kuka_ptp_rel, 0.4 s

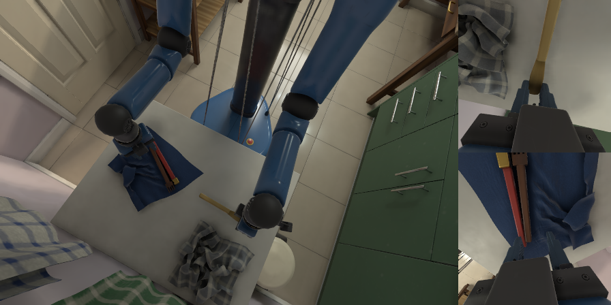R joints -7 14 93 2 -107 -55, 516 -155 836, 0 3 -100, 89 -45 -2, 45. L joints 3 18 88 0 -98 -95, 567 240 833, 12 0 -99, -99 4 -12, 23. Torso joints 678. Base. Camera 605 140 1521, -30 -6 -95, -45 89 8

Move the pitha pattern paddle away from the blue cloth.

R: PTP_REL {A1 -3.91, A2 -1.02, A3 1.21, A4 -1.52, A5 -0.58, A6 7.86}
L: PTP_REL {A1 6.86, A2 -2.78, A3 0.92, A4 0.74, A5 1.23, A6 -4.90}
L: GRIP(0.0)
